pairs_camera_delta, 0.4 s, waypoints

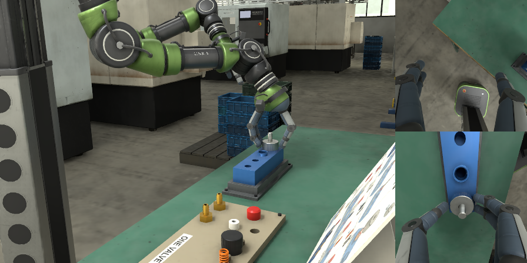R 196 27 1076, 3 96 26, -89 -9 45, 45, tips 0 -32 145, 12 30 147, -12 31 146. L 127 -184 1343, 40 86 31, 9 30 -95, 126, tips 0 75 145, 12 -74 147, -12 -74 147. Base. Camera 397, -3 -96 -26

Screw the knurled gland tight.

R: position x=+0 y=+0 z=+0 rotation rx=+0.0 ry=+1.0 rz=+0.3 grip=-9 thumb thumb_x=+0 thumb_y=+4 thumb_z=+0 index index_x=+0 index_y=-5 index_z=+0 middle middle_x=+0 middle_y=-5 middle_z=+0 | L: position x=+0 y=+0 z=+0 rotation rx=+0.1 ry=+0.0 rz=+0.0 | base forward=+0 left=+0 turn_left=+0.0
